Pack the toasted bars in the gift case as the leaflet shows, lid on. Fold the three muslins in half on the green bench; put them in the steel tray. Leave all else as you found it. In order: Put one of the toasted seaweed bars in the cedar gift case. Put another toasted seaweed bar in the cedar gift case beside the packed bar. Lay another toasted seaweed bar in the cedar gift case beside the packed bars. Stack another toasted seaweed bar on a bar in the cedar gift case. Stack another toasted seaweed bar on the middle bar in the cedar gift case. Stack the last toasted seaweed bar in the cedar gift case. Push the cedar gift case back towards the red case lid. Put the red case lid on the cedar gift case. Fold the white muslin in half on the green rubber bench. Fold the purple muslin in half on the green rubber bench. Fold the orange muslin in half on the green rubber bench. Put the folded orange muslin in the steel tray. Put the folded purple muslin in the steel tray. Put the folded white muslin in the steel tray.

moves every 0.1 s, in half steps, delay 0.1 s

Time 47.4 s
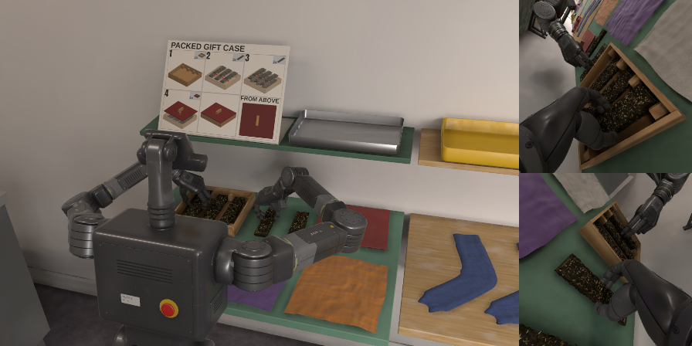C530 R500753609507597523404500528036t515520624i524572625m506571626r490540559l479540553e555708525 L435749626507597524404500527046t515484625i524423625m507423626r490460566l479461559e351719577

R496468499 L497466494
R496456499r500501499l500501499 L491458491500500500500
R490450501 L474466479498492500500e471482490
R484454502 L458480466496486498500
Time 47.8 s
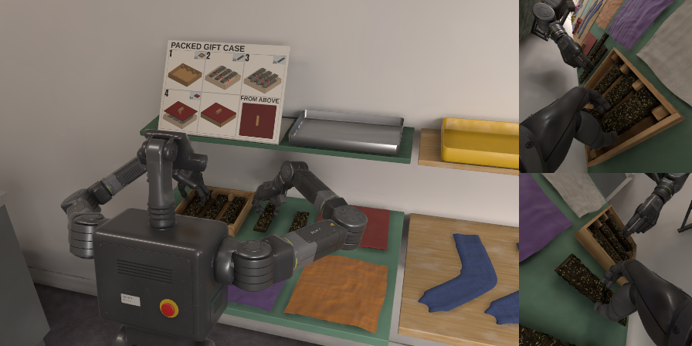C530 R500747610507597523404500528036t515520624i524572625m506571626r490541558l478541552e555706526 L434742625507597523404500527046t515484625i524423625m507423626r490460566l479461559e351717577

R467466506e485480520 L443490459496482498500
R455482508e478486528 L439494454497482496500
R444494511e472492531 L441494454497482496500
R442496513 L445494457497482496500
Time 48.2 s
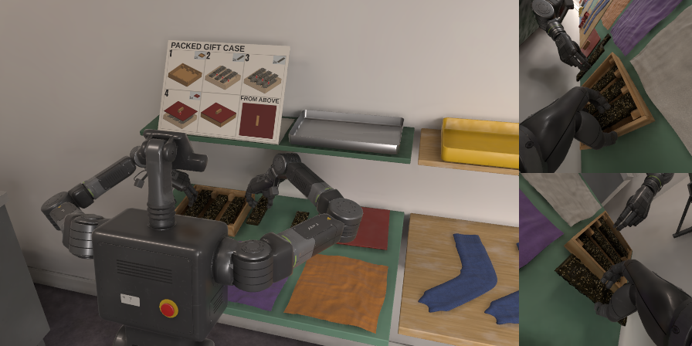C530 R492742611507597523404500528036t515520624i524572625m506571626r490542558l478542552e552702529 L423741617506597522401503515046t515484625i524423625m507423626r490460566l479461559e339715570

R440498513 L451490460494482497500
R440498511 L454486462494480497500
R440498511 L462480467494478497500
R442496511 L469478474494476497500
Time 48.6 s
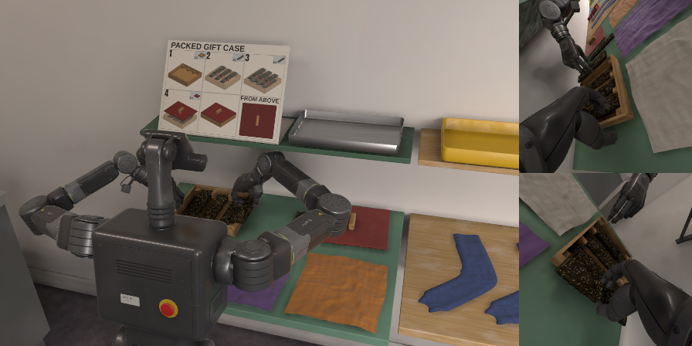C530 R480742614507597523404500528036t515520624i524572625m506571626r490542558l478542552e546702535 L412739610506598520400505502046t515484625i524423625m507423626r490460566l479461559e327711560

R442498511 L475474477492474499500
R444498513e460492529 L478472479492472499500
R442498513 L478470479492472499500
R442496513 L478470479492472497500
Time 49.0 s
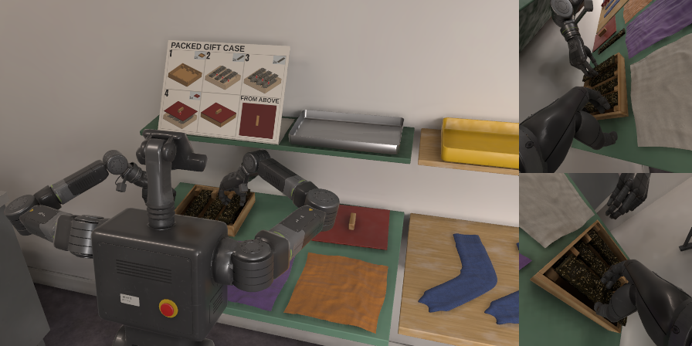C530 R469742617507597523404500528036t515520624i524572625m506571626r490542558l478542552e538701541 L407734605503599515402506483046t515484625i524423625m507423626r490460566l479461559e320706554

R442498511 L478470479492472497500
R442498511 L480470479494474497500
R446500509 L482472482494476499500
R453500508 L484474484494478499500
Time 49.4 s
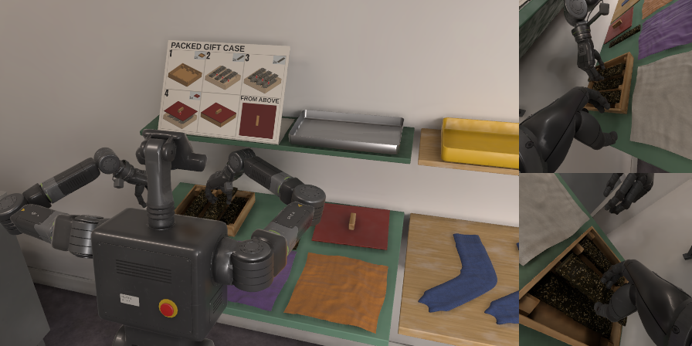C530 R457742620507597523404500528036t515520624i524572625m506571626r490542558l478542552e530700546 L402729601503599511407507464046t515484625i524423625m507423626r490460566l479461559e316701548

R467502508 L488480486496482499500
R477502505 L491486491498488500500
L497492494
R496498499
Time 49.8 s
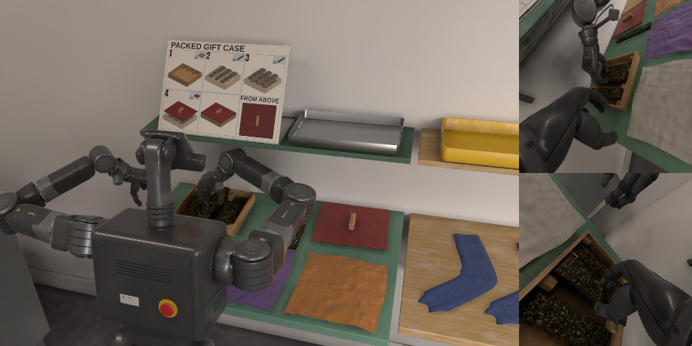C530 R450742622507597523404500528036t515520624i524572625m506571626r490542558l478542552e523701549 L400726599502600509411506454046t515484625i524423625m507423626r490460566l479461559e314698545

R502498498
hold
R502498496500498500500
hold
hold
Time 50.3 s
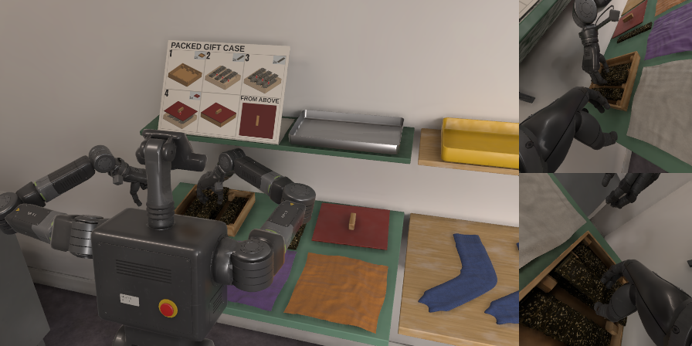C530 R450743622507597523404500527036t515520624i524572625m506571626r490542558l478542552e523701549 L400725599502600509411506454046t515484625i524423625m507423626r490460566l479461559e313698545

hold
R500498498
R500502498
R502506496
R502510496e502500500
R502510496
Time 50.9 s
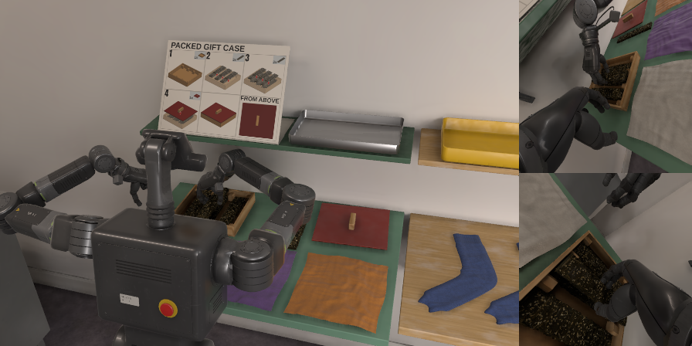C530 R450743622507597523404500527036t515520624i524572625m506571626r490542558l478542552e523701549 L400725599502600509411506454046t515484625i524423625m507423626r490460566l479461559e313698545

R502510498
R502508498
R502510498
R501510496
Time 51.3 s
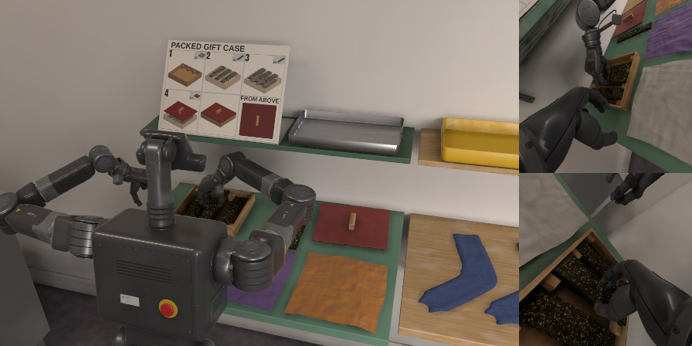C530 R450746622507597523404500527036t515520624i524572625m506571626r490542558l478542552e523702549 L400725599502600509411506454046t515484625i524423625m507423626r490460566l479461559e314698545

R500510498
R500506498
R502504498
hold
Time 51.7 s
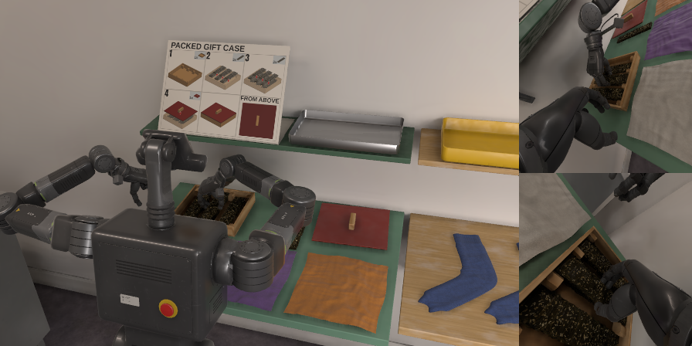C530 R450748622507597523404500527036t515520624i524572625m506571626r490542558l478542552e523703549 L400725599502600509411506454046t515484625i524423625m507423626r490460566l479461559e314698545

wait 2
Rt500504500i500498500m500498500
Rt500501500i500499500m500499500
Rt500499500i500501500m500501500
Rt500499500i500502500m500502500
Rt500498500i500503500m500503500
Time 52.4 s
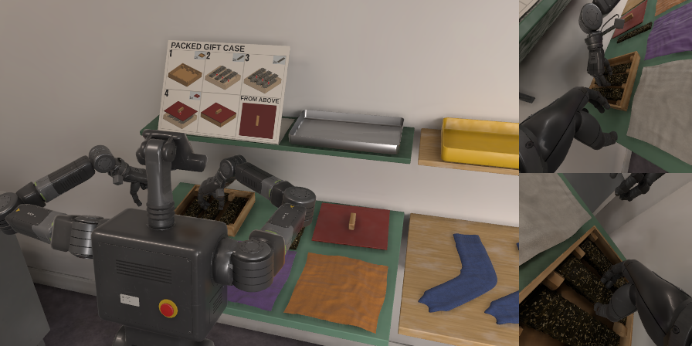C530 R450749622507597523404500527038t515519624i524572626m506571626r490542558l478542552e523704549 L400725599502600509411506454046t515484625i524423625m507423626r490460566l479461559e314698545

Rt500497500i500503500m500503500
Rt500497500i500504500m500504500r500500501l500500501
Rm500504500r500500503l500500503
Rr500499504l501498505
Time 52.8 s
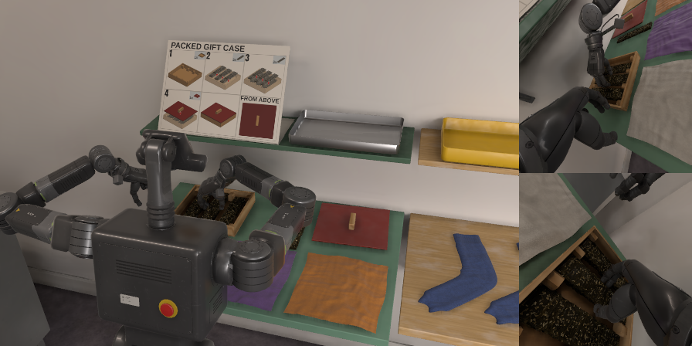C530 R450749622507597523404500527044t515516624i524576626m506575626r490542558l478542552e523704549 L400725599502600509411506454046t515484625i524423625m507423626r490460566l479461559e314698545

Rm500501499l500499503
Rl500499502
Rr500500502l500500502
hold
Rr500500502
Rt500501500r500500502l500500501
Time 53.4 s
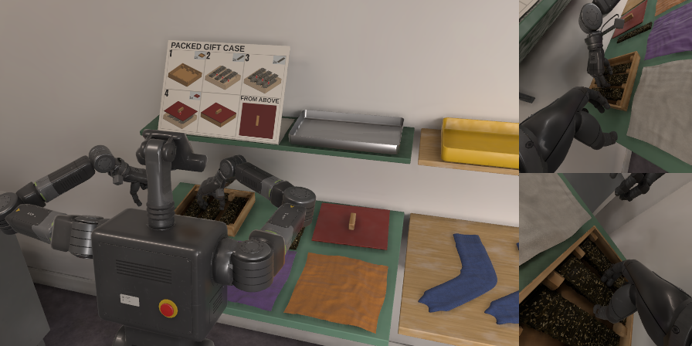C530 R450749622507597523404500527047t515515624i524578626m506577625r490541563l478540558e523704549 L400725599502600509411506454046t515484625i524423625m507423626r490460566l479461559e314698545

hold
R500492498r500500502
R501484496l501499501
R502470496
R507462495502500502500
R524466489
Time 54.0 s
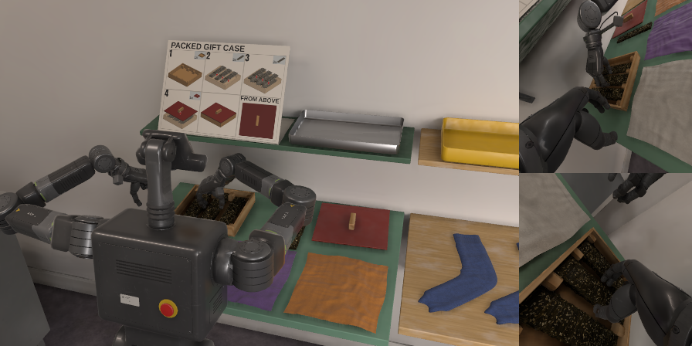C530 R450746621507597523404500527046t515516624i524578626m506577625r490540566l479539559e523702549 L400725599502600509411506454046t515484625i524423625m507423626r490460566l479461559e314698545

R543480479
R564490472
R573496467e561498467
R579498466
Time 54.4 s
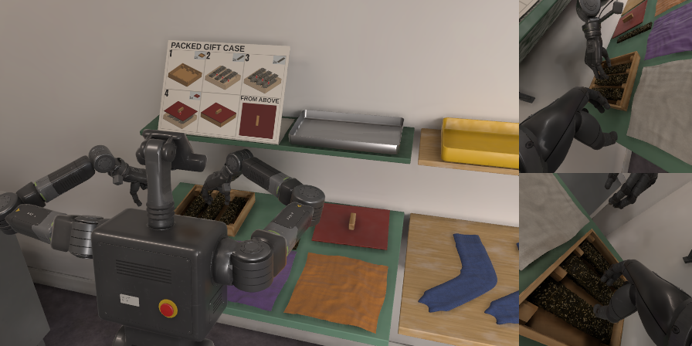C530 R457742618506597524404499527046t515516624i524578626m506577625r490540566l479539559e531701546 L400725599502600509411506454046t515484625i524423625m507423626r490460566l479461559e314698545

R579498466
R579500466498502500500
R579500466
R579498466
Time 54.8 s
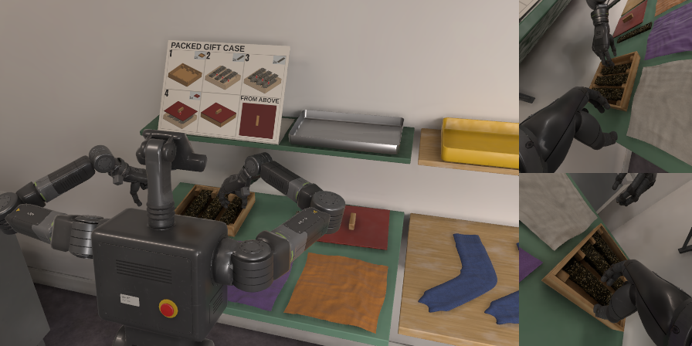C530 R473742612506597524404499527046t515516624i524578626m506577625r490540566l479539559e544702537 L400725599502600509411506454046t515484625i524423625m507423626r490460566l479461559e313698545

R579498466e550500452
R577498465e546498451
R577500467e543498449
R579498466
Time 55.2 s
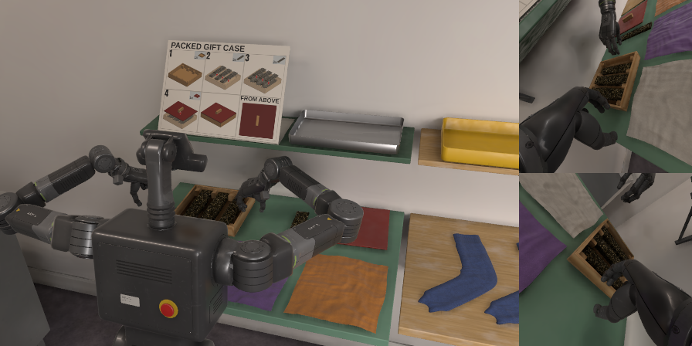C530 R488742605506597524404499528046t515516624i524578626m506577625r490540566l479539559e554702527 L400726599502600509411506454046t515484625i524423625m507423626r490460566l479461559e313698545

R579498466
R581500466
R579500468
R579502468
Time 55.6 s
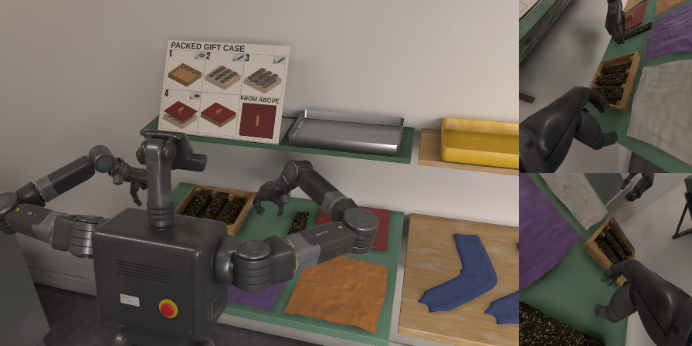C530 R504742599506597524404499528046t515516624i524578626m506577625r490540566l479539559e562703516 L400725599502600509411506454046t515484625i524423625m507423626r490460566l479461559e313698545

R576504469
R566514474e519500460
R551520482e514500471
R530524490
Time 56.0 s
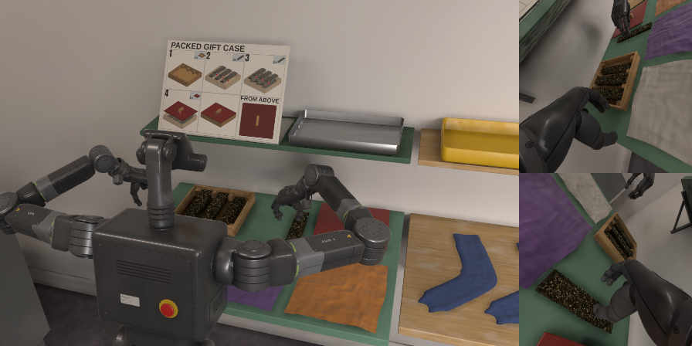C530 R519743593506597524404499528046t515516624i524578626m506577625r490540566l479539559e567704506 L400725599502600509411506454046t515484625i524423625m507423626r490460566l479461559e313698545

R513524496
R502514498
hold
hold
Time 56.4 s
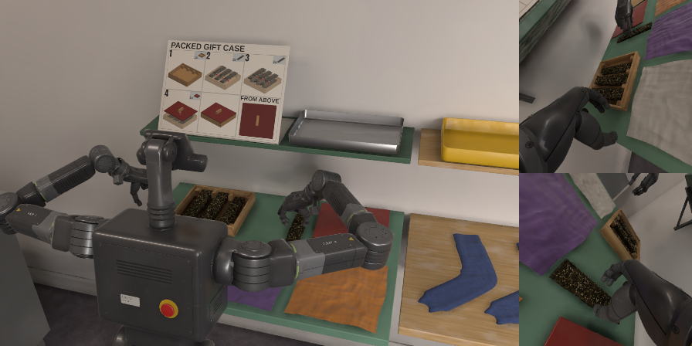C530 R523748592506597523404499528046t515516624i524578626m506577625r490540566l479539559e568705504 L400725599502600509411506454046t515484625i524423625m507423626r490460566l479461559e313698545

Rt500498500i500502500m500502500
R500500498t500496500i500504500m500505500
R502502498
R504506499t500497500
R506508497
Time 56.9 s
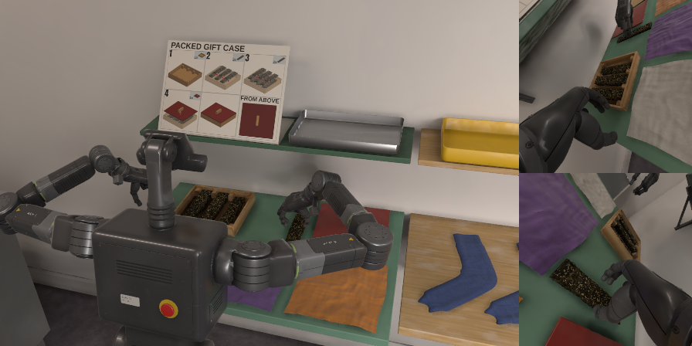C530 R523749592506597523404499528053t515513624i524581626m506581625r490540566l479539559e568705504 L400725599502600509411506454046t515484625i524423625m507423626r490460566l479461559e313698545

R504508497500500498500
R504510497
R500510498
R500510498
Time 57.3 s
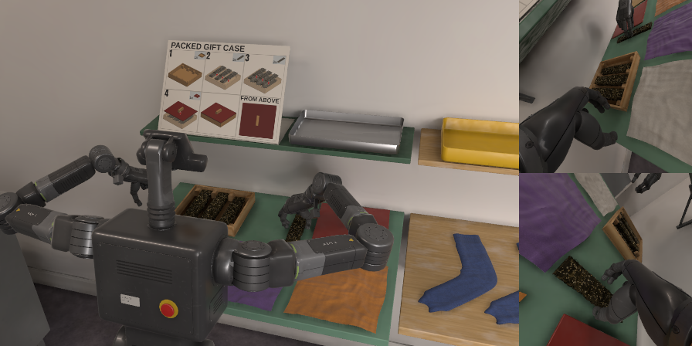C530 R524750591507597523404500528055t515512624i524582626m506582625r490540566l479539559e568706503 L400725599502600509411506454046t515484625i524423625m507423626r490460566l479461559e313698545

R500508498
R500508498
hold
hold
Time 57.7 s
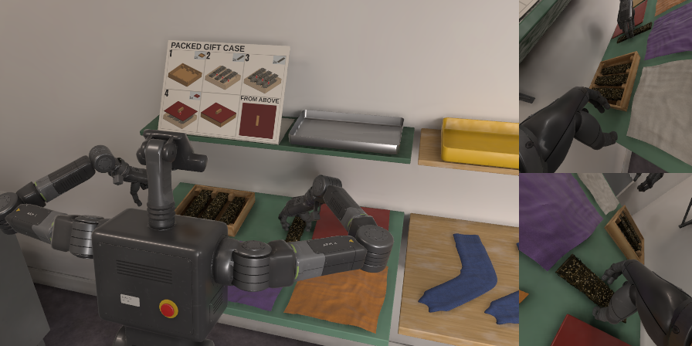C530 R524753591507597523404500528055t515512624i524582626m506582625r490540566l479539559e568707503 L400725599502600509411506454046t515484625i524423625m507423626r490460566l479461559e313698545

hold
Rt500505500i500496500m500496500
Rt500506500i500495500m500495500
Ri500495500
Rt500504500i500494500m500495500
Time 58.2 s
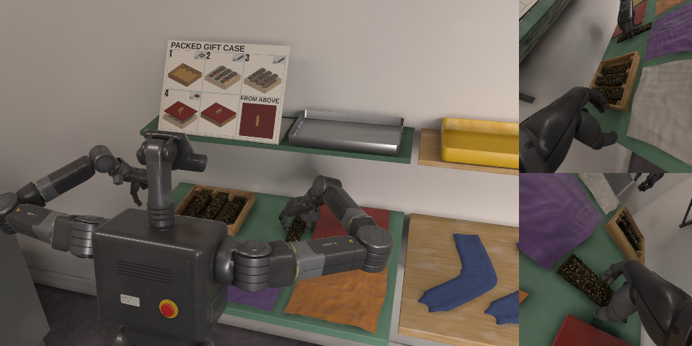C530 R524753591507597523404500528049t515515624i524579626m506579625r490540566l479539559e568707503 L400725599502600509411506454046t515484625i524423625m507423626r490460566l479461559e313698545

Rt500504500i500494500m500495500
Rt500504500i500494500
Rt500504500i500494500m500495500
Rt500499500i500499500
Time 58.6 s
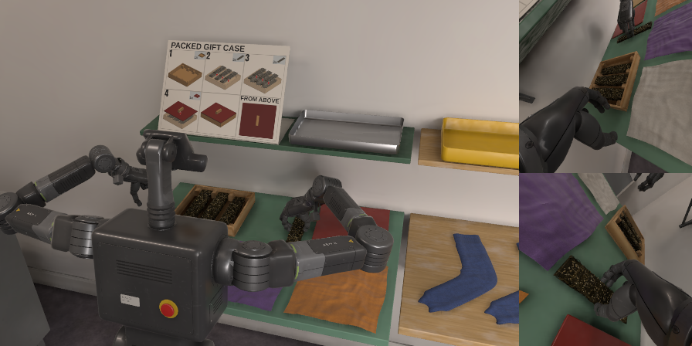C530 R524753591507597523404500528039t515519625i524573626m506573625r490540566l479539559e568707503 L400725599502600509411506454046t515484625i524423625m507423626r490460566l479461559e313698545

Rm500495500
Rt500504499i499496499m500499500
Rt501510499i499494499r500500498l500500498
Rt501511498m500499499r500500497
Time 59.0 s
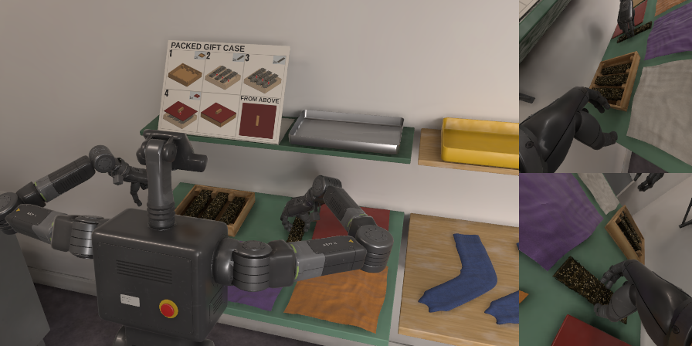C530 R524753591507597523404500528038t515518625i524572626m506570625r490540566l479539559e568707503 L400725599502600509411506454046t515484625i524423625m507423626r490460566l479461559e313698545

Rl500500497
Rt501508499i500494499m500497499r500500497
Rr499500497l501501498
Rl501501498
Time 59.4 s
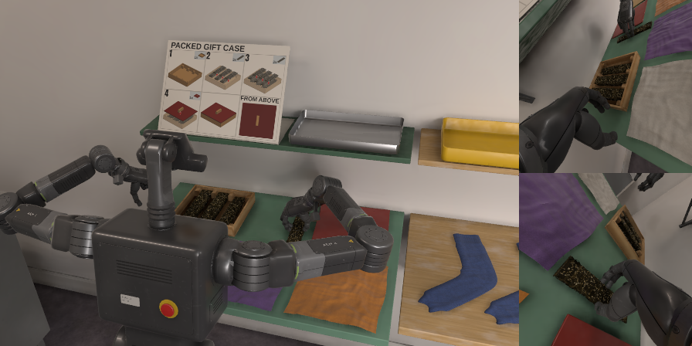C530 R524753591507597523404500528035t515521624i524571626m507571625r491540562l479539556e568707503 L400725599502600509411506454046t515484625i524423625m507423626r490460566l479461559e313698545

Rr500500497l500501498
hold
Rr500501498l500500498
hold
R500492498
R500484500r500501499l500501499
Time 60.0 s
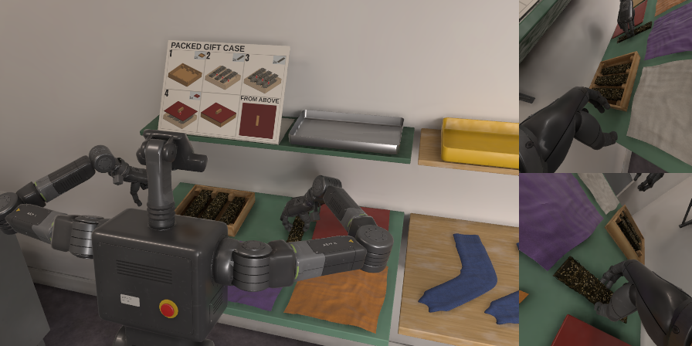C530 R524753591507597523404500528035t515521624i524570626m507571625r490541559l479540553e568707503 L400725599502600509411506454046t515484625i524423625m507423626r490460566l479461559e313698545

R498468500
R496454501
R485448504
R472454511m500501500
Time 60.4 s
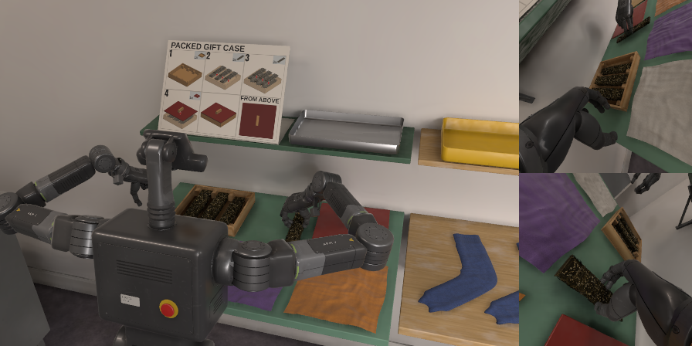C530 R524748592507597523404500528034t515521624i525570626m506569624r490542558l478541552e568705504 L400725599502600509411506454046t515484625i524423625m507423626r490460566l479461559e313698545

R458470517500502502500
R443486523e483490538
R434496526
R432498526m500499500
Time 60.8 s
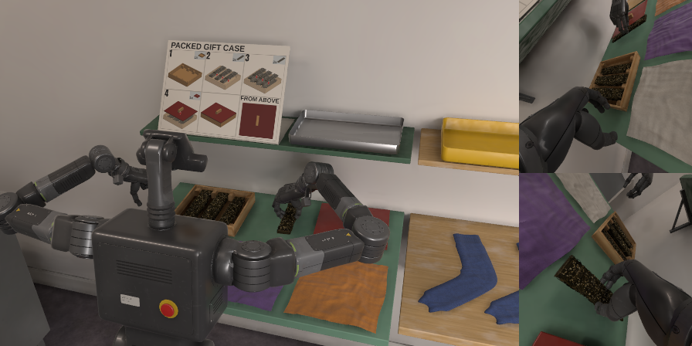C530 R516742595506597523404500529034t514521624i525571626m506570624r490542558l478541552e566703509 L400725599502600509411506454046t515484625i524423625m507423626r490460566l479461559e313698545

R434496526
R434498526500502500500
R434498526
R432498526
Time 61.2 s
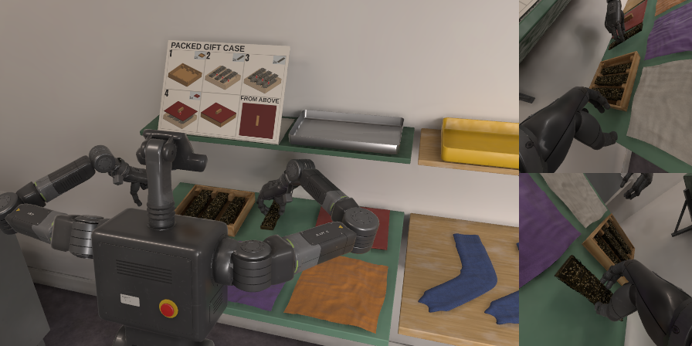C530 R503742601507597523404500529034t514521624i525571626m506569624r490542558l478541552e560703519 L400725599502600509411506454046t515484625i524423625m507423626r490460566l479461559e313698545

R432496526502502500500e464494546
R434496528e462492546
R434496526e460492545
R434500526
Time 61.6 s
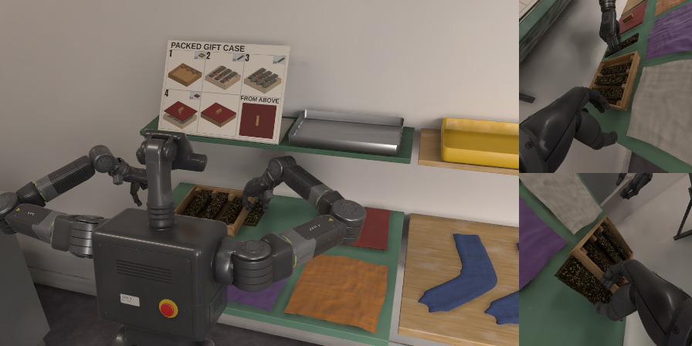C530 R489741607507597523405500530034t514521624i525571626m506569624r490542558l478541552e553702528 L400725599502600509411506454046t515484625i524423625m507423626r490460566l479461559e313698545

R434498526
R434496526502502500500
R436498524
R443500521
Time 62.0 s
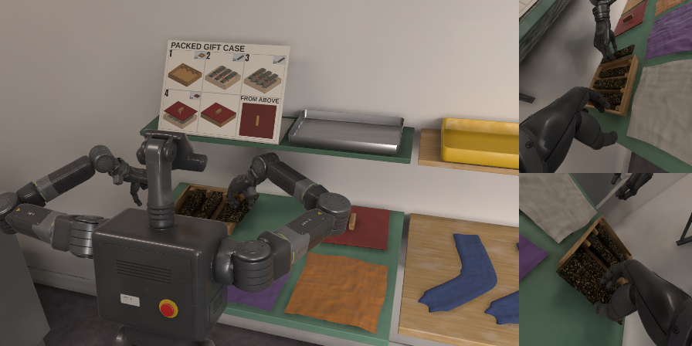C530 R476742612507597523405500531034t516520625i524570626m506569624r490542558l478541552e544701537 L400725599502600509411506454046t515484625i524423625m507423626r490460566l479461559e313698545

R456502515
R471502508
R488502502
R496500499t500506499i499496499m500498500
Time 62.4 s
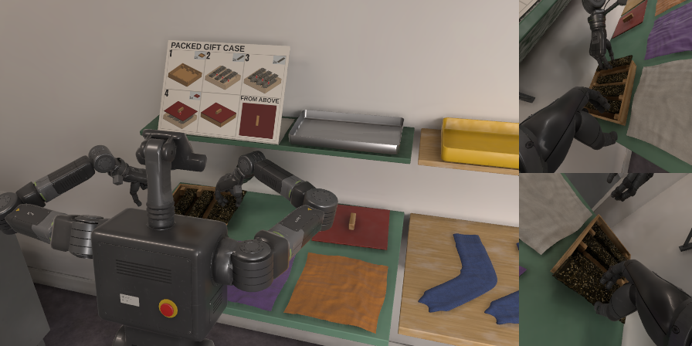C530 R466742616508597523405500531029t515524624i524568625m506569624r490542558l478541552e537701542 L400726599502600509411506454046t515484625i524423625m507423626r490460566l479461559e313698545

R500498498500500500500i499497500m500497500
Rt499499501i500499501m500499501r500498508l501498507
Rt499501501i500498501m500497501
Ri501496501m500496501
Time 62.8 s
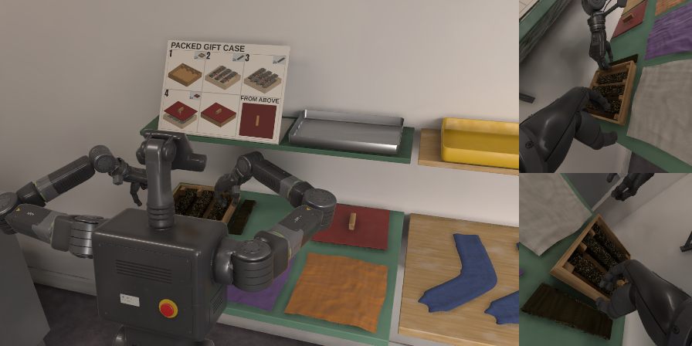C530 R466743616508597523405500531021t515529623i523563625m506567625r490541559l479541553e537702542 L400725599502600509411506454046t515484625i524423625m507423626r490460566l479461559e313698545

Rt500504500i500495500m500495500
Rt500504500i500494500m500495500l500500501
Rt500504500i500493500m500494500
Rt500504500i500494500m500495500
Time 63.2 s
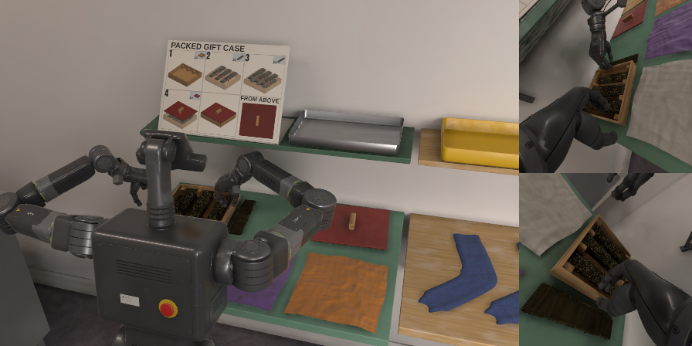C530 R466743616508597523405500531014t515531624i524559626m506562625r490540566l479539559e537702542 L400725599502600509411506454046t515484625i524423625m507423626r490460566l479461559e313698545

Rt500504500i500493499m500494500
Rt500504500m500494500
Rt500504500m500494500
R503496494t500497500i500509500m500505500 L502498496t500502500i500498500m499498500
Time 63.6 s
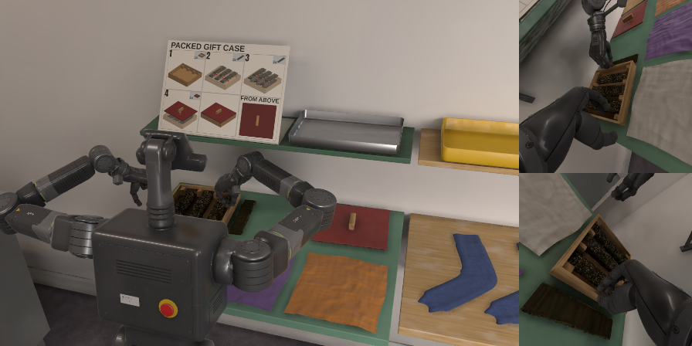C530 R466743616508597523405500531002t515536624i524551625m506555626r490540566l479539560e537702542 L400725599502600509411506454046t515484625i524423625m507423626r490460566l479461559e313698545

R508494487t500491500i501517501m500513499 L507498495500502500500
R513490473500502502500t500485500i500519501m500518500 L513500494500504500500
R524488457495506505500t500482500i500519500m500519500 L523500493500508500500
R534486440491512509500t500481500i499518499m500518500 L530502490500510502500
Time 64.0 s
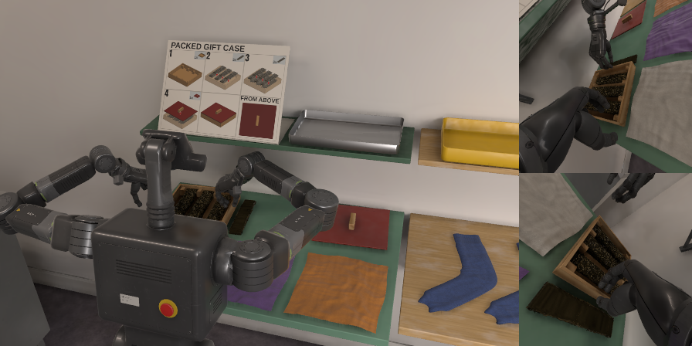C530 R467742614507597523405500532020t515530624i524565626m507564625r490540566l479539560e539701541 L401726599502600509411506455049t515486625i524421625m506421626r490460566l479461559e314699546

R544486427486516512500t500483500i500516500m500516500 L536504488500512502500
R546488419484518516500t500489500 L540504487498514502500
R549488417482518518500i500505500 L540504485498514502500
R547488417482520518500e561498429 L540504485498514502500
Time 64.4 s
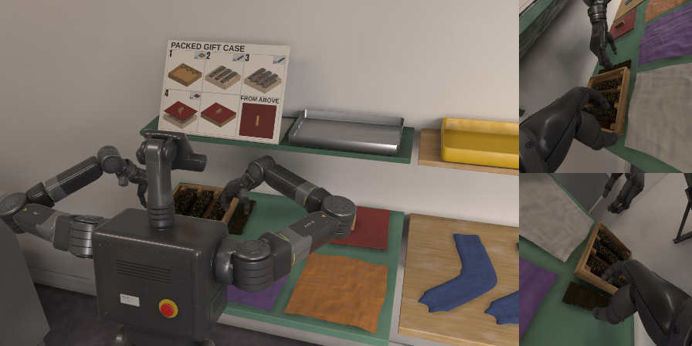C530 R474740601501599515409495541060t515509625i524584626m507584625r490540566l479539560e550702531 L407727597502600508407505462050t515486625i524421625m506421626r490460566l479461559e318703552

R544486425482520516500 L540504485500514500500
R539486434482520516500 L540504487500514500500
R532486456480520518500 L540506487498514502500
R523486475479522520500 L540506487498514502500
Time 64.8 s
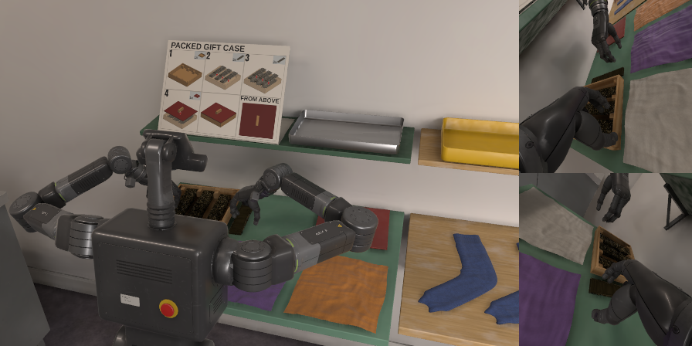C530 R482737585491600504417490554064t515507624i524586625m507586625r490540566l479539560e561702517 L415728594502600507404504472050t515486625i524421625m506421626r490460566l479461559e323706558

R517488490479524520500 L540506487498514500500
R513486496479524520500 L538506487500514500500
R512484498479524520500 L538504487500514502500
R512486498479524520500 L540504489500514502500
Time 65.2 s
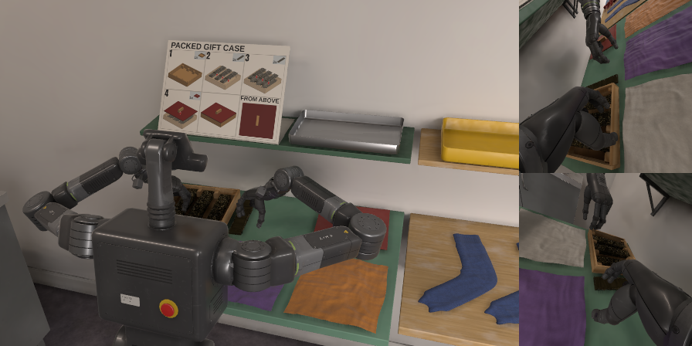C530 R486735582477597492428488568064t515507624i524586625m507586625r490540566l479539560e565703511 L423730592502600505402503481050t515486625i524421625m506421626r490460566l479461559e330710564

R512488498479524520500 L541506491498514500500
R513486496479524520500 L541508491498514500500
R513486496481524520500 L539508491498512500500
R513486496481524520500 L539508493500512502500
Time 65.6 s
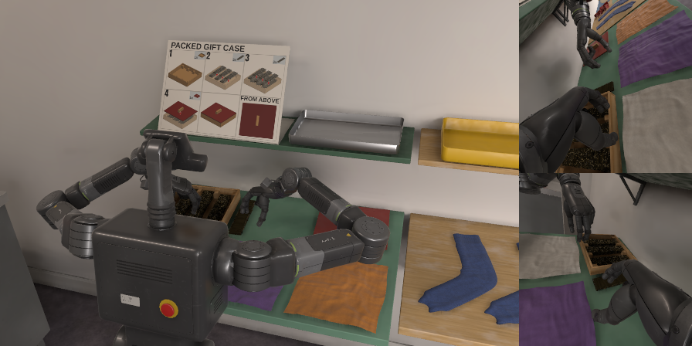C530 R488732581462591484442490581064t515507624i524586625m507586625r490540566l479539560e566704508 L431731590502600504400502491050t515486625i524421625m506421626r490460566l479461559e337713570

R511488495479524520500 L539508495500512502500
R511486495479522520500 L541508495500512500500
R511486495479522520500 L539510495498510500500
R513488496481524520500e509494479 L539510495498510500500
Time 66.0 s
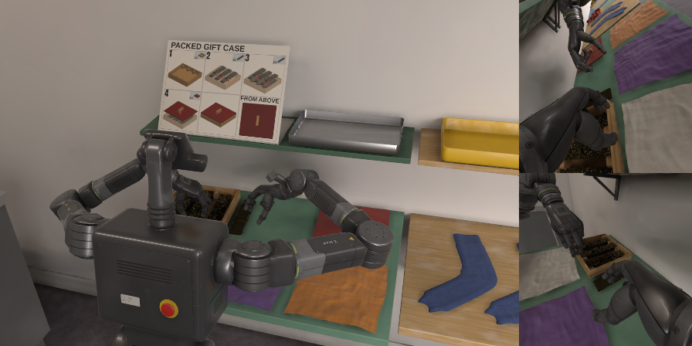C530 R489730580447582479457495590064t515507624i524586625m507586625r490540566l479539560e568704504 L439733589501600503400501499050t515486625i524421625m506421626r490460566l479461559e345715574

R511488495481524520500 L539508495500512500500
R511486495481524520500 L539508495500512500500e538502519
R511488493479524520500 L539508495500512502500
R511488493479524520500 L539508497500512500500
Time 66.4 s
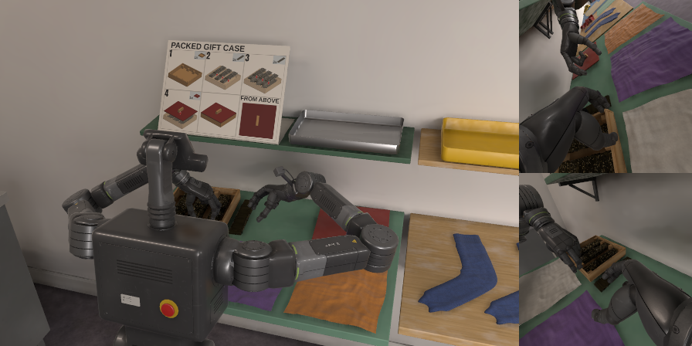C530 R491727580432571479473503596064t515507624i524586625m507586625r490540566l479539560e570703499 L448736588501600502400501507050t515486625i524421625m506421626r490460566l479461559e353717578

R511488493479524520500 L539510495498512500500
R511486495479524520500 L539510495498510500500
R511488493479522520500 L539508497500510500500
R509488493481524520500 L538508501500512500500
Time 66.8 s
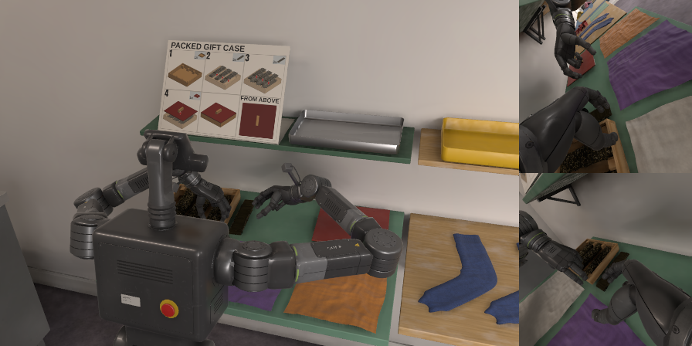C530 R493724579420558482488514598064t515507624i524586625m507586625r490540566l479539560e571703494 L456738588500600501401500515050t515486625i524421625m506421626r490460566l479461559e361718581

R509488493481524520500 L534506504500512500500
R509488493479524520500 L533506506498510500500
R509488493479522520500 L529506512500506500500
R507488493479524520500 L528506518
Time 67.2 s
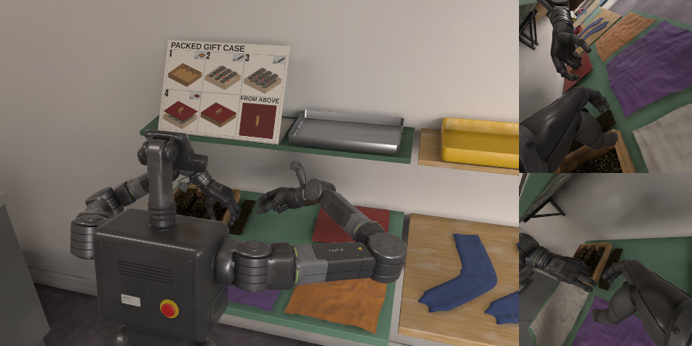C530 R495722578411544489502527596064t515507624i524586625m507586625r490540566l479539560e572702489 L463740588500600500403500523050t515486625i524421625m506421626r490460566l479461559e369719583

R507488493479524520500 L523504525
R507486493482524518500 L523504529500500500500
R509486493479524520500 L520504533
R507486493479524520500 L522502533
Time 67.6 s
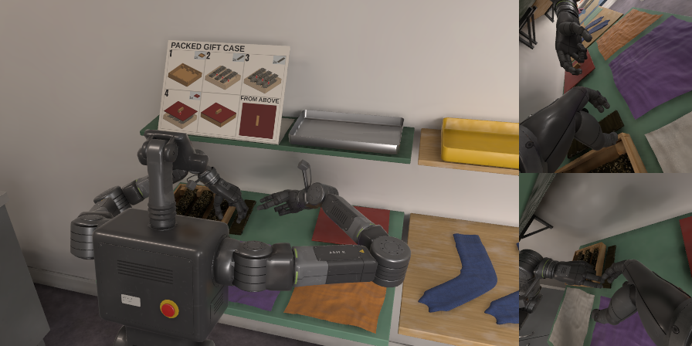C530 R497719577405530500513541590064t515507624i524586625m507586625r490540566l479539560e573701484 L469741593500600500403500524050t515486625i524421625m506421626r490460566l479461559e375719584

R507488493479522520500 L520502533
R505488493482522518500 L520502533
R507488493484520518500 L516502530
R505488493486518514500 L515502526
